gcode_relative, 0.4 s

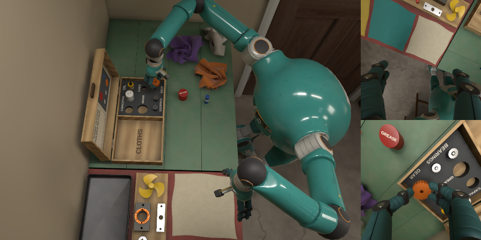R 518 -320 852, 0 -1 -100, 87 50 0, 25, tips 0 -21 145, 12 22 147, -12 20 146. L 445 298 1095, 0 0 -100, 0 -100 0, 126, tips 0 75 145, 12 -74 147, -12 -74 147. Base. Camera 722 465 2126, -17 -40 -90, -95 32 4

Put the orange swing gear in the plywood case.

T1 G91 G1 X1.1 Y0.5 Z-19.7 A0.0 B0.0 C0.0 S10.8
